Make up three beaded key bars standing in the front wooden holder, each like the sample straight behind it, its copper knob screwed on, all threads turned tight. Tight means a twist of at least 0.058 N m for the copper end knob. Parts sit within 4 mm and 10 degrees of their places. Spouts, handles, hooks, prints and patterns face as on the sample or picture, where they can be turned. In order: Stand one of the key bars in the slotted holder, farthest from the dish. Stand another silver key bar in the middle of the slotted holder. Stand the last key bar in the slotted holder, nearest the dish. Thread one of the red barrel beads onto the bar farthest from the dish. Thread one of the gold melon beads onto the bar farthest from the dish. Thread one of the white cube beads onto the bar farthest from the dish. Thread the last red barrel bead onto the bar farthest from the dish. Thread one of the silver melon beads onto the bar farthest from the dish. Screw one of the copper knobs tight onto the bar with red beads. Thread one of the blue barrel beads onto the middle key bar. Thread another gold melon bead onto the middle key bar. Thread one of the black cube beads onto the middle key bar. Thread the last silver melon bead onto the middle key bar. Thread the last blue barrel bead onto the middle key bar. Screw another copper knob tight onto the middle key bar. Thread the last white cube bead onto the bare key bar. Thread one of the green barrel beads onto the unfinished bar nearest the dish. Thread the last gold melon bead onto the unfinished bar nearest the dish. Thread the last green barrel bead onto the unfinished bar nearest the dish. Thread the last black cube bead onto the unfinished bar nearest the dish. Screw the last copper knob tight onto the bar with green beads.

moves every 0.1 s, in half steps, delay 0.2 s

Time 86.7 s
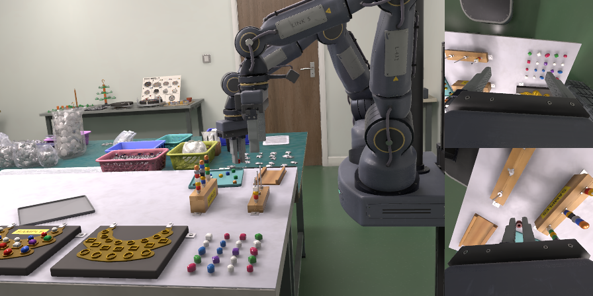C512 R506583591500600500412500452012e576489599 L517556518500600500481500402110e591474507

R531498402498478499500e517514463
R527498414500480500500
R521498436499486502500
R515498459497490500500
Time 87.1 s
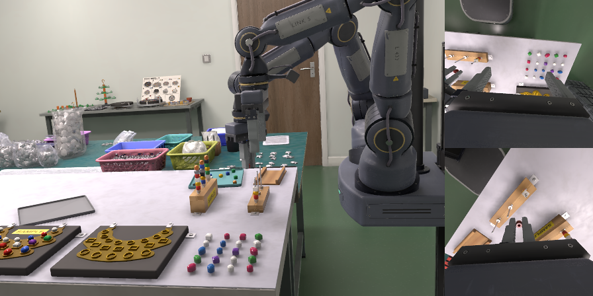C512 R513582570501600500421501438012e581491590 L517556518500600500481500402110e591474507

R508498481
hold
R502500501
hold
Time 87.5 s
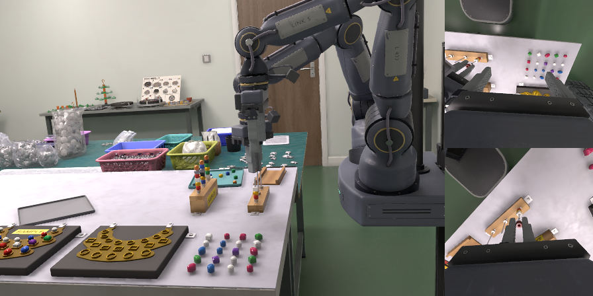C512 R516582559500600500426500432012e583492587 L517556518500600500481500402110e591474507

hold
R502498501502500501500
R502500501
R502506501
R502510501
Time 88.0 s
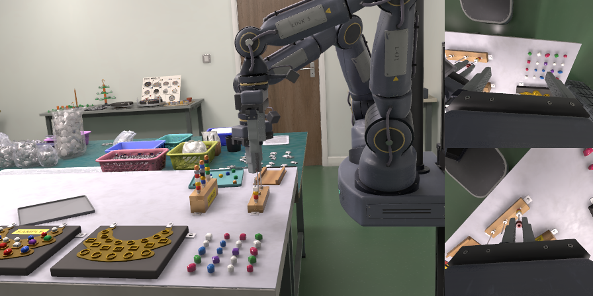C512 R516582559500600500426500432012e583493587 L517556518500600500481500402110e591474507

R503514502
R503520502
R502528501
R502532501
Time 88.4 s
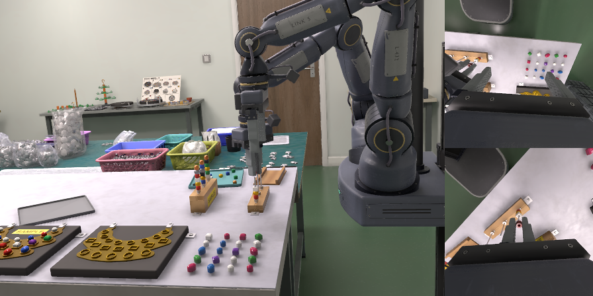C512 R516584559500600500426500432012e582493586 L517556518500600500481500402110e591474507

R503528502
R503518502
hold
R502500501
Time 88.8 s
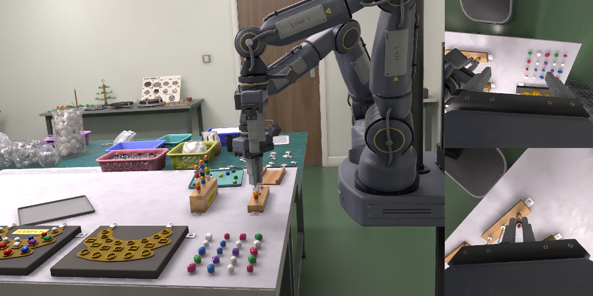C512 R516591559500600500426500432012e580496585 L517556518500600500481500402110e591474507

hold
hold
R502498501500500500511
hold
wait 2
